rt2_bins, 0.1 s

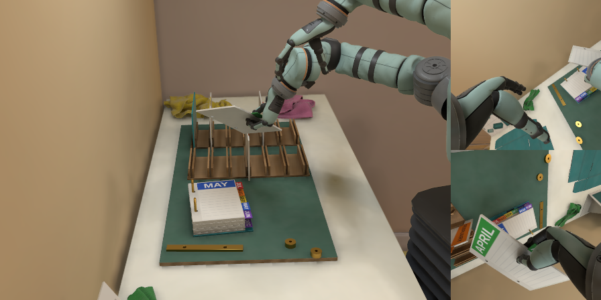R 535 -311 262, 48 -76 -44, 34 63 -70, 0, tips 12 34 104, 21 43 106, 6 44 104. L 484 -98 444, 0 0 -100, -100 0 0, 81, tips 13 10 103, 18 -89 104, 3 -90 105. Base. Camera 875 928 800, -19 -88 -44, -97 23 -3

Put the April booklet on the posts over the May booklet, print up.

0 133 129 121 119 130 139 255 128 128 128 128 128 128 128 128 128 128 128 128 128 128 128 0 128 128 128 128 128 128 128 128 128 128 128 128
